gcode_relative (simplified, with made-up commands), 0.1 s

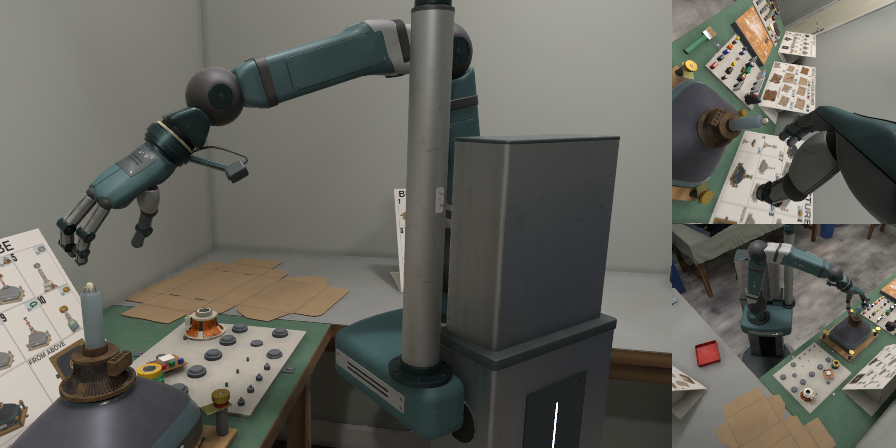R 141 531 305, 42 20 -88, -40 91 2, 68, tips 15 5 124, 24 88 126, 6 89 125. Base. Camera -579 631 473, 83 -51 -21, -52 -85 0

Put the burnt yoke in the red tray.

G91 G1 X-12.3 Y8.2 Z-3.0 A0.4 B0.2 C1.7 S68.7
